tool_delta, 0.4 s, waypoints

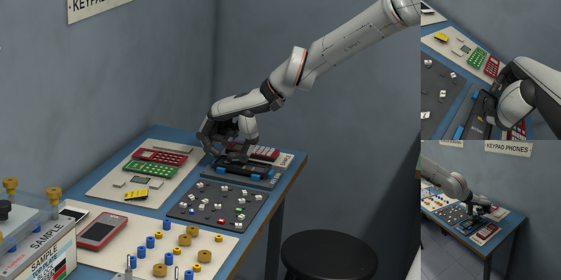R 61 674 1511, -10 99 3, -93 -11 35, 3, tips 24 48 155, 25 85 156, 9 62 105, -14 57 94, -30 55 85. Base. Camera 705, 2 38 92, 100 -5 0

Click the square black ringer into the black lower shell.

R500507504500500500499t500501500i501500500m500500500r500500500l500500500 B500500500
